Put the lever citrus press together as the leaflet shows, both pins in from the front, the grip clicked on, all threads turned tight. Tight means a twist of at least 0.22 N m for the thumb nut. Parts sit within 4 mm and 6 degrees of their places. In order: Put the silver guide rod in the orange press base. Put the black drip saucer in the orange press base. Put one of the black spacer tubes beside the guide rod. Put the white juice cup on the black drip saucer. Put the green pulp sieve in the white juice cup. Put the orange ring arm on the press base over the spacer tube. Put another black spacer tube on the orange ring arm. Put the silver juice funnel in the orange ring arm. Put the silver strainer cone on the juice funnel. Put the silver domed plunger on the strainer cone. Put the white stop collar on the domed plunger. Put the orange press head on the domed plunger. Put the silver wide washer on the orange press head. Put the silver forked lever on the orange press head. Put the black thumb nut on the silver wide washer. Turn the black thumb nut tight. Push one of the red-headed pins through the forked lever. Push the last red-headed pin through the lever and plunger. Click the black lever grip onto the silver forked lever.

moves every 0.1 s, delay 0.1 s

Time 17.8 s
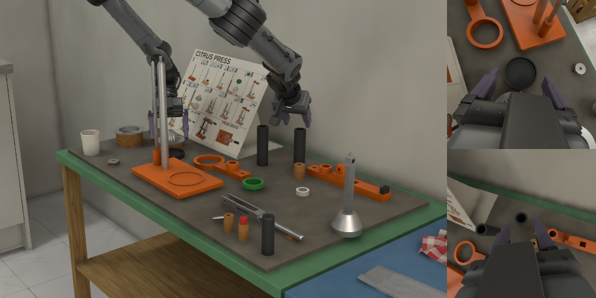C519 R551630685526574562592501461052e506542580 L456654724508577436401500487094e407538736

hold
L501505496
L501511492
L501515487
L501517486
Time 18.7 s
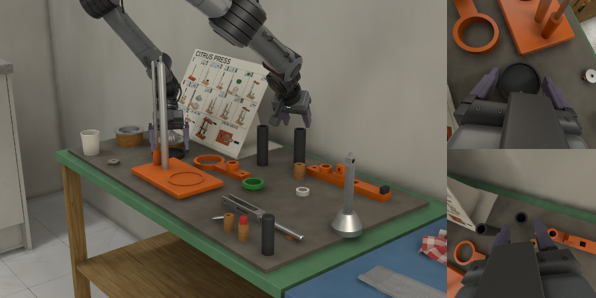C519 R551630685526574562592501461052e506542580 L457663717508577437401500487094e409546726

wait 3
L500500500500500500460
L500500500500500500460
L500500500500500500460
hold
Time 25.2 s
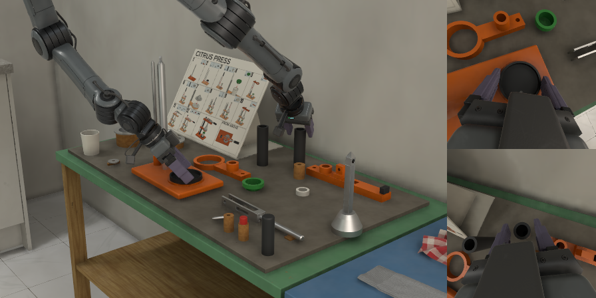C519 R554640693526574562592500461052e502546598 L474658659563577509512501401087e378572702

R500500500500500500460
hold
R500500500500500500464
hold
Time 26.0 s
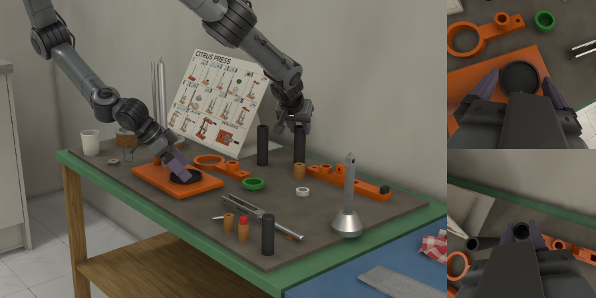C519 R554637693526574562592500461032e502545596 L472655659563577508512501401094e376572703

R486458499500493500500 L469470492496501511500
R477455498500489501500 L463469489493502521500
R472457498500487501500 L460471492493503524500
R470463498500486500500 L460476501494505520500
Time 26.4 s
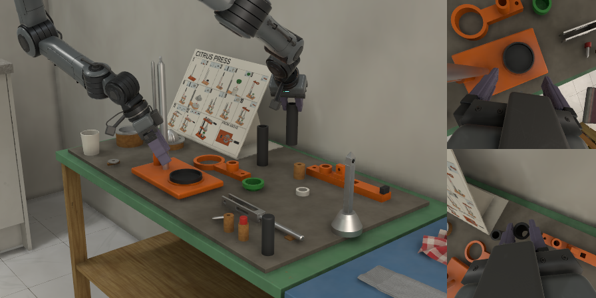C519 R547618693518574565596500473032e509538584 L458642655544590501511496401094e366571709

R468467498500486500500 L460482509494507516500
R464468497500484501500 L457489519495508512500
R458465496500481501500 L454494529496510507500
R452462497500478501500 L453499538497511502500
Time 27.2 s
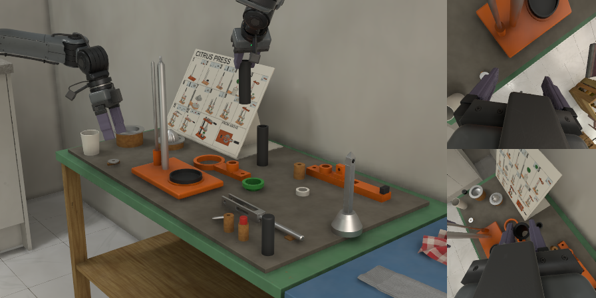C519 R510587689481574564596499529032e516523571 L421636679527595483484487402094e325566691

R450463494500477501500 L465507546498508489500
R449462494500477501500 L467507547498507489500e469468523
R450462494500477501500 L468506549499506488500e475470518
R451462493500478500500 L468505548499506488500e479472517
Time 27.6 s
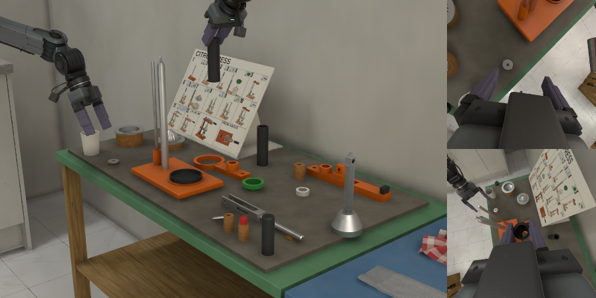C519 R488570686461574554581500559032e519517573 L405639700539589476471487405094e310552704

R450462493500477500500 L467502548499505488500
R452463493499477501500e505482527 L468498548500504488500
R454464493499478501500e504480530 L468494547502503489500
R459471493500481501500 L476496539503501491500
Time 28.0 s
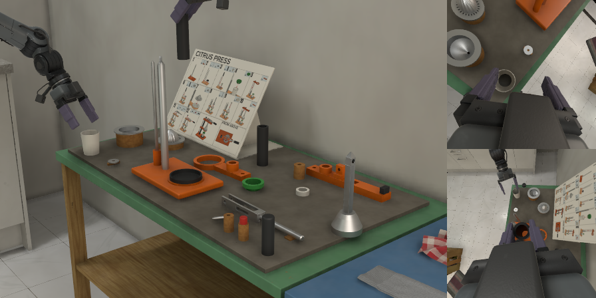C519 R467554683445574538557500582032e521510583 L391639722553580472462494408094e302541712

R467481494500485501500 L488504526503500494500
R478492496500490500500 L499509512502500497500
R489502499500494500500 L505509502
R496506500 L505508498
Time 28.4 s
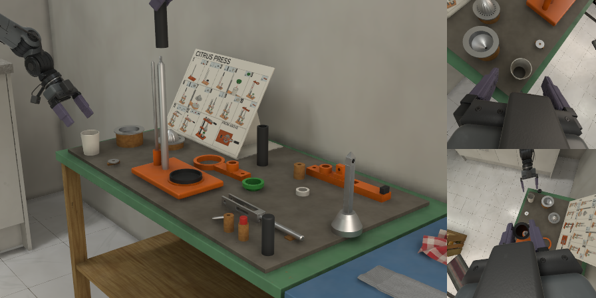C519 R455547681439574527540500592032e521506592 L387641732559577475461500408094e301538714

R499505500 L503505498
R500503500 L502503499
R500502500
R500501500
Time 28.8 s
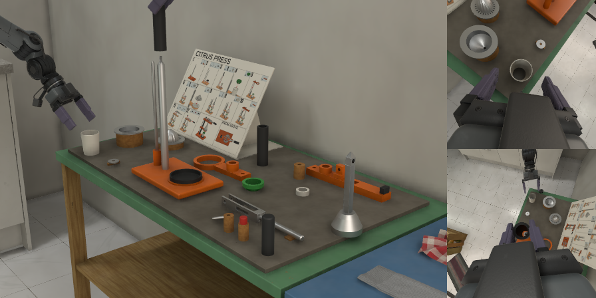C519 R454550681438574526539500592032e521507593 L388643731559577475461500408094e302540714

hold
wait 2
R499505500 L500500500500500499481
R499509499
R500510499501500500500
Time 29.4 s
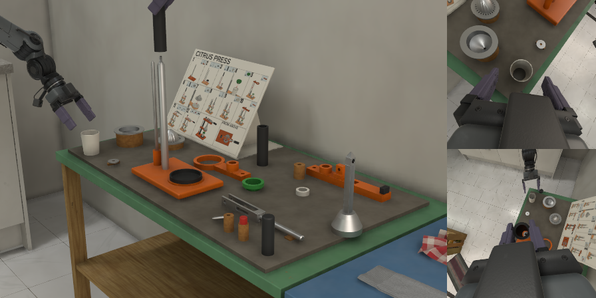C519 R454551681438574526539500592032e521508593 L388643731559577475461500408094e302540714

R501510500
R500510500
R500510500
R500510500
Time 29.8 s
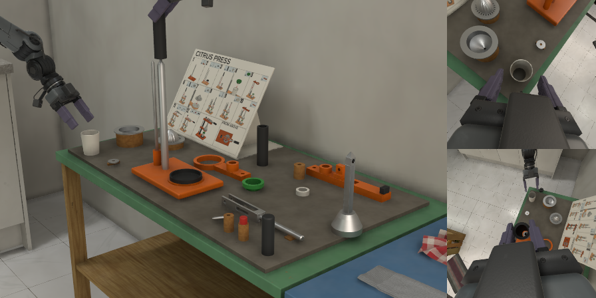C519 R454555680438574526539500592032e521510592 L388643731559577475461500408075e302540714

R500510500
R500511500
R500514500
R500522500
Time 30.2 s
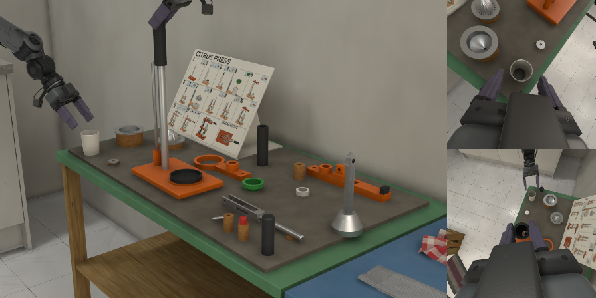C519 R454560680438574526539500592032e520512592 L388643731559577475461500408075e302540714

R500531500
R500536500
R500537500
R500537500
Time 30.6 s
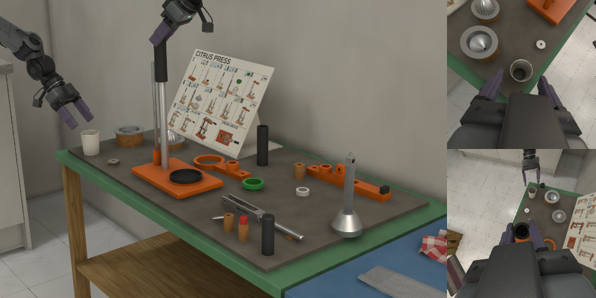C519 R454573681438574526538500592032e518519591 L388643731559577475461500408075e302540714

R500537500e495512501
R501537500
R501538500
R500538500
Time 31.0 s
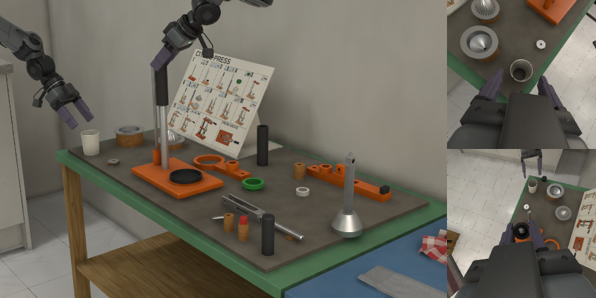C519 R454590681438574526539500592032e516525592 L388643731559577475461500408075e302540714

R500537500
R500537500
R500537500 L501501500
R500537500 L504506498
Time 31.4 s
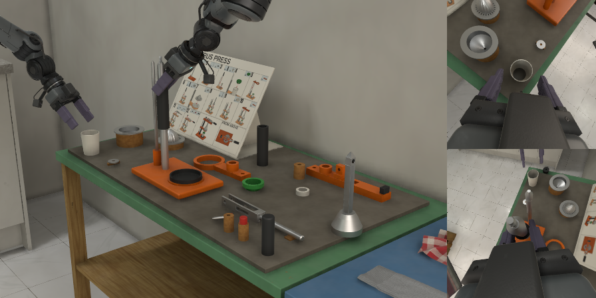C519 R454609681438574526538500592032e511534594 L388643731559577475461500408075e303540714

R500537500 L508511496
R500537500 L511515494
R500536500 L513516495
R500531500 L511514496
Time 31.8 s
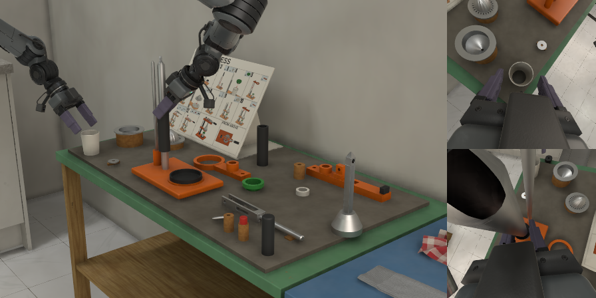C519 R454625681438574526538500592032e506541597 L392648729559576475461500408075e307546713

R501524500 L508510497
R500515500 L504505498
R500507500
R500503500
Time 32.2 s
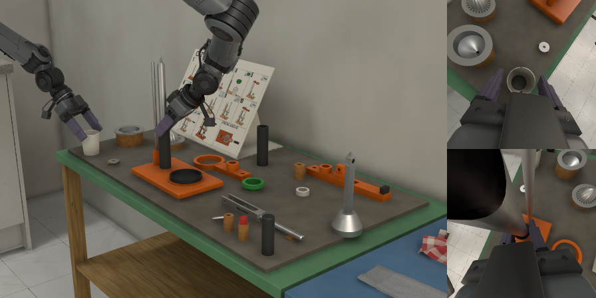C519 R454634681438574526539500592032e504543599 L395652728559576475461500408075e309548712

hold
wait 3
L499500500
hold
hold
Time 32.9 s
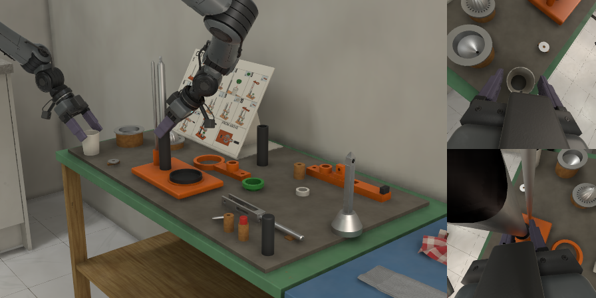C519 R454635681438574526539499592032e503544599 L395652728559577475461500408075e309548712

hold
R500500500500500500540 L500500500500500500460
R500500500500500500540 L500500500500500500460
R500500500500500500540 L500500500500500500460
R500500500500500500540
R500500500500500500540 L500500500500500500460
R500500500500500500534 L500500500500500500490
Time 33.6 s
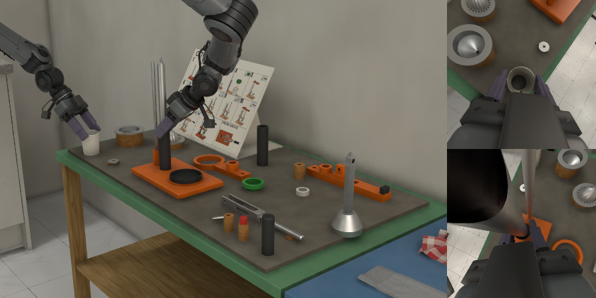C519 R454635681438574526539500592042e503544599 L395652728559577475461500408057e309548712

L500500500500500500490
L500500500500500500490
hold
hold
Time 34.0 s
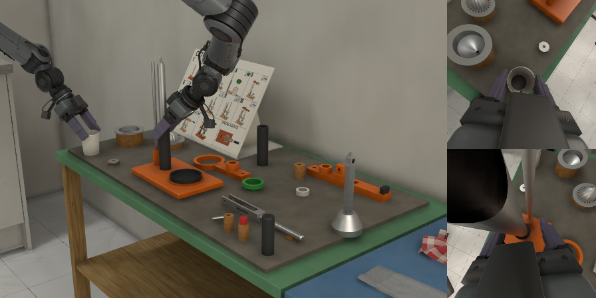C519 R454635681438574526539500592076e503544599 L395652728559577475461500408057e309548712

R503497499 L500497499
R507492497e507492497 L501490498
R516485493500501500500 L509484492500499501500
R528477489499503499500 L521481481499498501500
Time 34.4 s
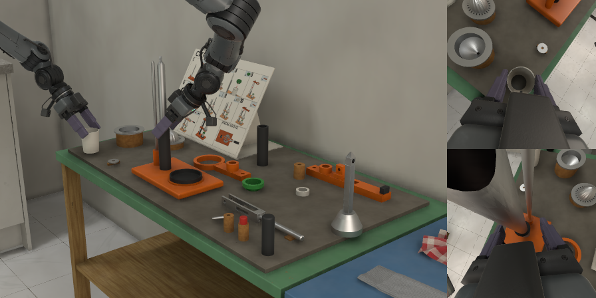C519 R456632680438574527539500592076e505542598 L395649727559577475461500408057e308547712

R540482482497510496500 L532482467498497501500
R551498478495520492500 L537484458498497502500
R555513474493527490500 L537487454498497503500
R557519474492530489500 L536488452498497503500
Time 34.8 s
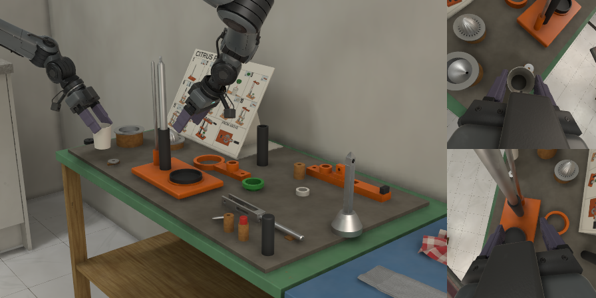C519 R475628671452581534558500581076e510536585 L409641712558578476465497406057e307549707

R557520473490531490500 L534489450498498502500
R557519472489531492500e500496478 L532490448499498502500
R556519472488530493500e500496487 L532492448499498502500
R555519471487530494500e499499494 L532493448499497502500
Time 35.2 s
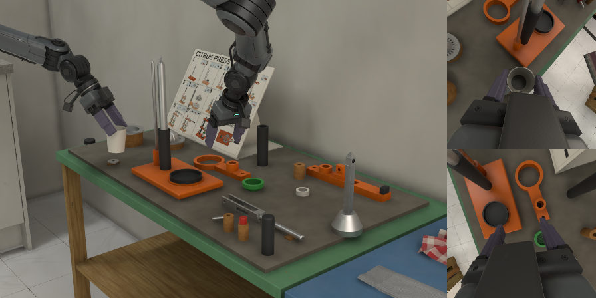C519 R500637659481591536589500546076e510535570 L424637689555580476469493405057e312557697

R545521477489525496500 L532494449499496502500
R530526487493517498500 L535495450500495501500
R516525497496509499500 L540496455501492500500
R505519501498503499500 L546497462501489499500
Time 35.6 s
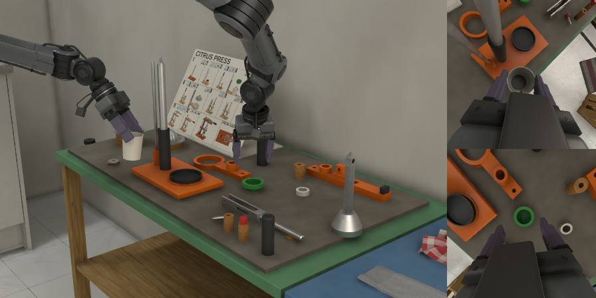C519 R518647651496596527599500514076e509537571 L439635667555581479476492403057e321565682

R500512502 L552499473502485497500
R500507502 L558501487504482496500
R501503502 L553503498505482496500
R500501502500500500500 L543505506505485496500
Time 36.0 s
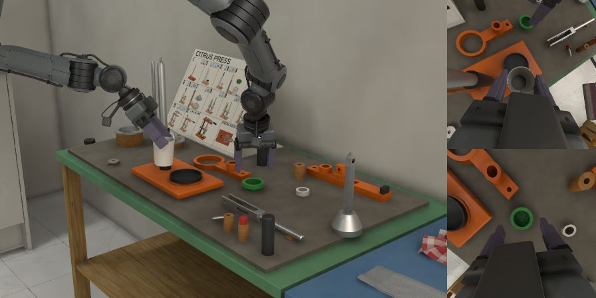C519 R518652651497597526599500513076e508540575 L463634657562579496498496400057e338571667

R499501501 L527508507504489497500
L513511505502494499500
L505510502
L501507502
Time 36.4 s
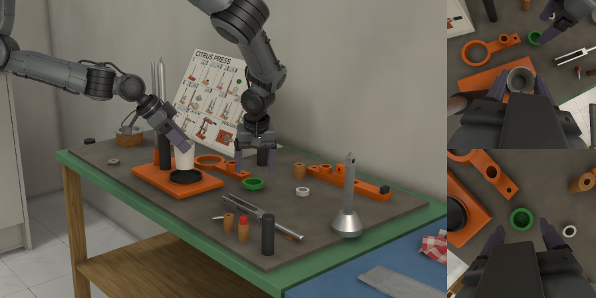C519 R518652652497597526599500513076e508540575 L474638659564577508512500401057e352573662

L500504501
hold
L500501500
hold
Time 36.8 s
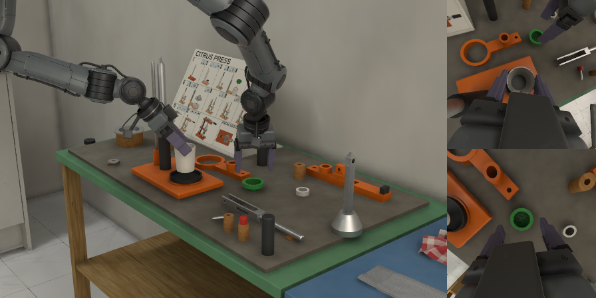C519 R518652652497597526599500513076e507540575 L474640659564577508512500401057e353574662

hold
hold
R500506502 L500504500
R499513503 L500509501
R498519505 L500510501
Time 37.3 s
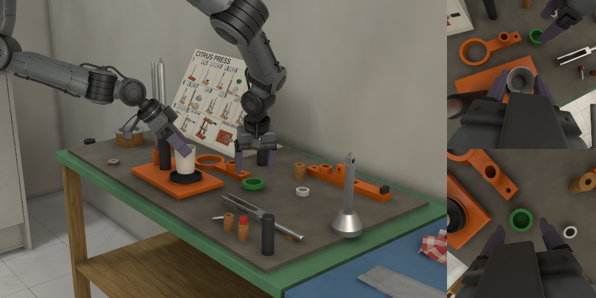C519 R518655652497597526599500513076e507542577 L474642659564577508512500401057e353574662

R499521506 L499509500
R499518504 L499508501
R500512503 L500507501
R500506501 L501504500
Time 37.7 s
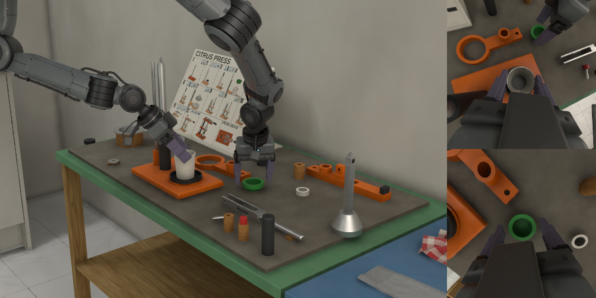C519 R518662654497597526599500513076e504545582 L473645659564577508512500401057e354574662

R500502500
hold
hold
R500500500500500500460 L499501500501500500511
R500500500500500500460
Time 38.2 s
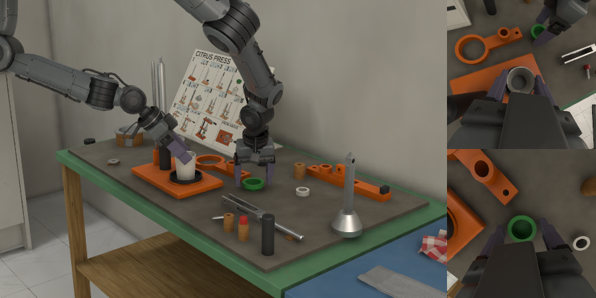C519 R518663654497597526599500513076e503546583 L474646659564577508512500401057e354574662

R500500500500500500460
R500500500500500500460
R500500500500500500460
R500500500500500500490
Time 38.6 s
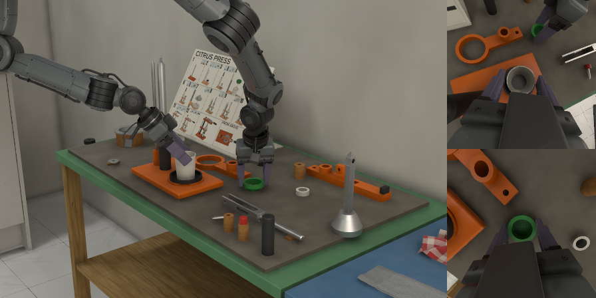C519 R518663654497597526599500513059e503546583 L473646659564577508512501401068e354574662

R500499500500500500490 L500498500
R500493500500500500490 L496494499
R499485500 L490489498
R494472500500498500500e512485486 L481480497
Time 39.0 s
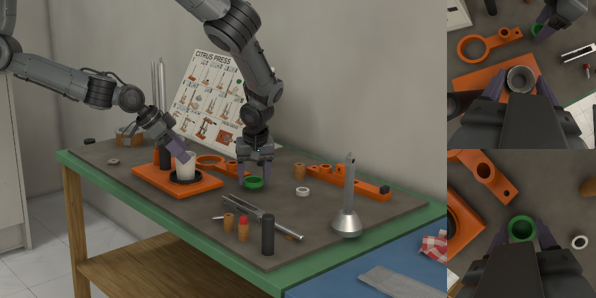C519 R518661655497597526599500513059e504545582 L472644659564577508512501401068e353574662

R486462502500496500500 L470472497500499499500
R472459503500491500500 L459469500
R458462505500486501500 L452470506501499499500
R448469506500484501500 L454471518502499497500
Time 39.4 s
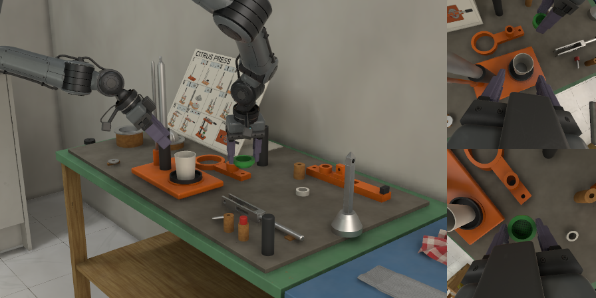C519 R509645655495596526597499523059e509539575 L457632659565576509513501401068e339571662

R444475507500482500500 L459472531501500496500
R443481508500481500500 L466474543500500497500
R445485508499482500500e501501516 L473477550500500498500
R455492505499485500500 L480479552
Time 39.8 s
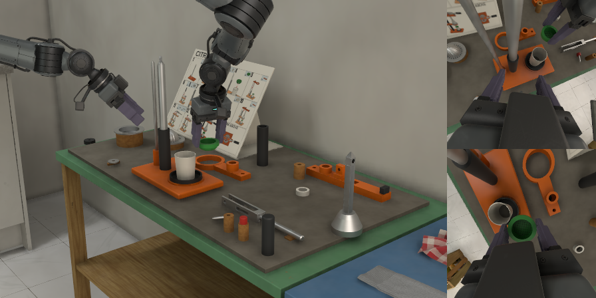C519 R484635658488596523588499548059e510537575 L440620674568573510513501401068e318563673

R467499503500489500500 L483480554499501500500
R480505501500494501500 L486482555498501501500
R491508502500497501500 L488482557498501503500
R499507501500499500500 L489482556499501504500
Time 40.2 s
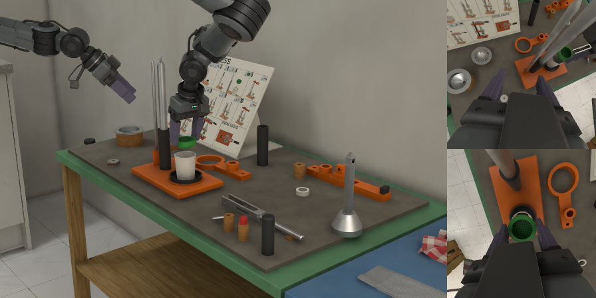C519 R471635660484597521580500560059e509539580 L433612698567574508512499401068e308554696

R500505500 L489483556499501506500
L489483556498500509500
R500502500 L489482556498500511500
L488482554498500513500
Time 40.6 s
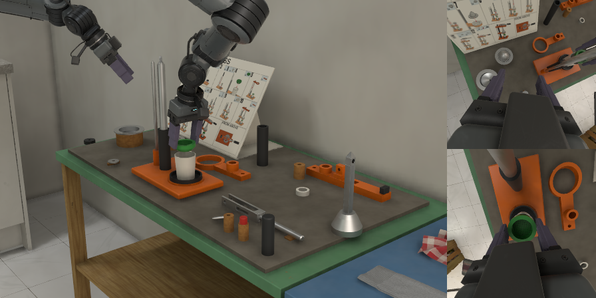C519 R471637660485597521580500561059e508540581 L428603723559581506511499401068e309541722

R500500500 L487482550498500515500
L487484542499499514500
L489487532499499512500
L493492519499500509500
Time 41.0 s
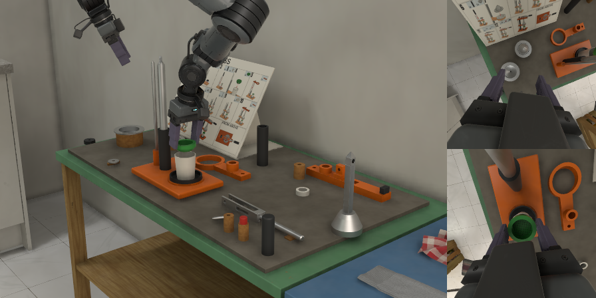C519 R471637660485597521580500561059e508540581 L423595743542591505512500401068e319530741

L497496511499500506500
L498499505e507494507
L499499503500500502500e503492507
L499499502e502493505
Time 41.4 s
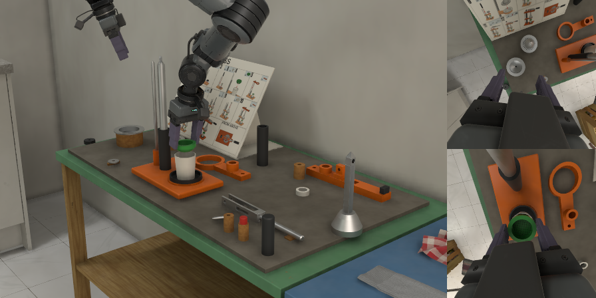C519 R471637660485597521580500561059e508540581 L421594748534594504512500401068e323527746

Le501494503
L500500500
hold
hold
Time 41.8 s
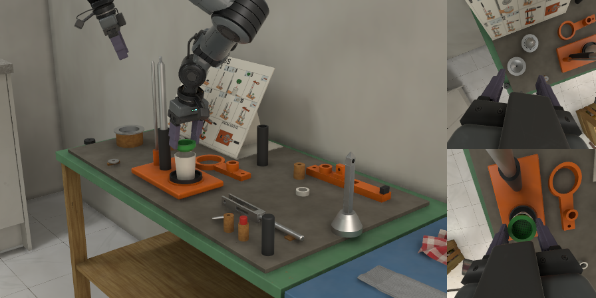C519 R471637660485597521580500561059e508540581 L421593748534594505512500401068e324525747

hold
R500504500
R500508500
R500510500
R501510500
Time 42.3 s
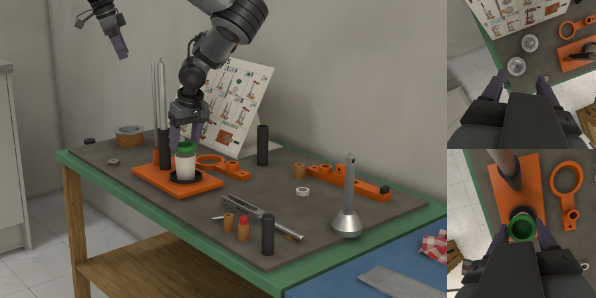C519 R471639660484597521580500561059e507541581 L421593748534594505512500401068e324525747

R500508500
R499507500
hold
R500501500
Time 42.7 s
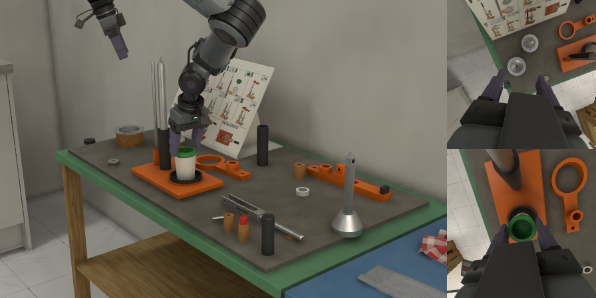C519 R471642660485597521580500560059e506542582 L421593748534594505512500401068e324525747

hold
hold
R500500500500500500512
hold
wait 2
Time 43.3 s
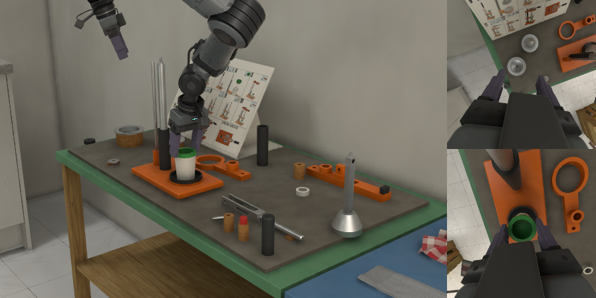C519 R471643660485597521580500560061e506543582 L421593748534594505512500401068e324525747

R500499500
R501493499
R501486496
R499475490
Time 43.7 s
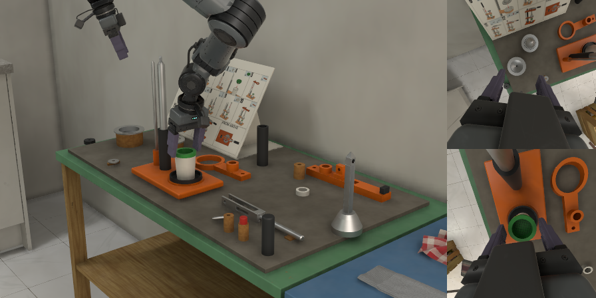C519 R471641660485597521580500561071e506542581 L421593748534594505512500401068e324525747

R492469482
R476479473e504493479
R459495467e497502479
R450503464e491509479
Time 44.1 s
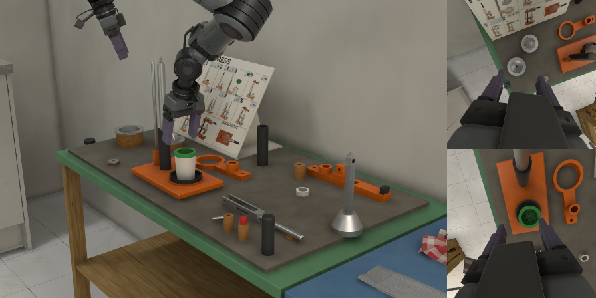C519 R467631652485597521580499560071e509538574 L421593748534594505512500401068e324525747

R450504464e488511479
R456504467e488511481
R462503471e489509484
R472502480
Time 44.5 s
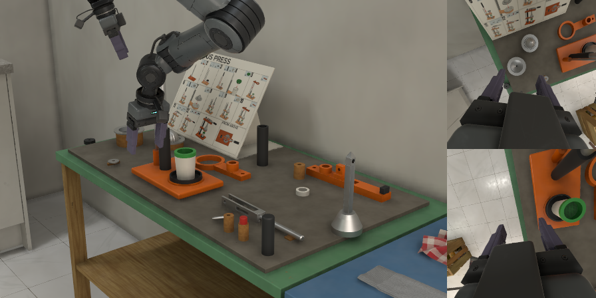C519 R446632637485597521580499560071e504542565 L421593748534594505512500401068e324525747

R483501488
R493501495
hold
R500500500
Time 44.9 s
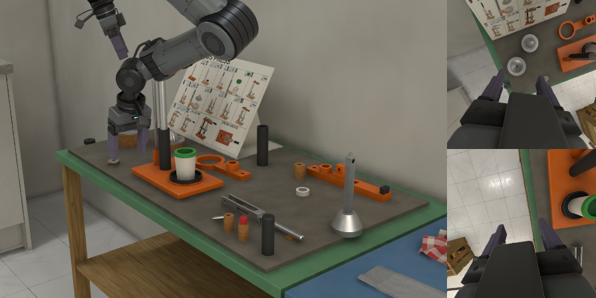C519 R437633630485597521580500560071e501545562 L421593748534594505512500401068e324525747

hold
B500501500
B502508500
B507521500
R499500503 B512535499
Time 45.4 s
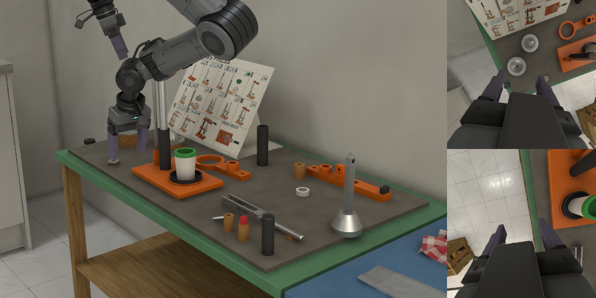C519 R437633631485597521580500561071e501545563 L420594749534594504512500401068e324525748

B516546499
B519551499
B519552499
B517548499
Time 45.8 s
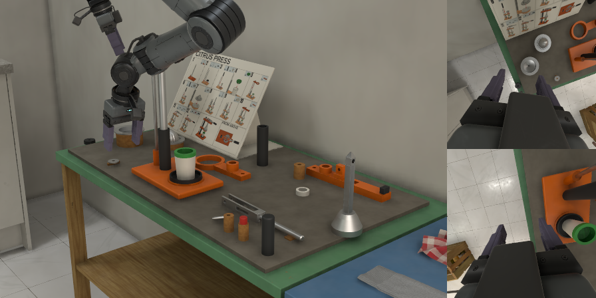C519 R430633650485597521580500560071e495545581 L414593768534594505512500401068e318525767

B514539499
B509526500
B504512500
hold
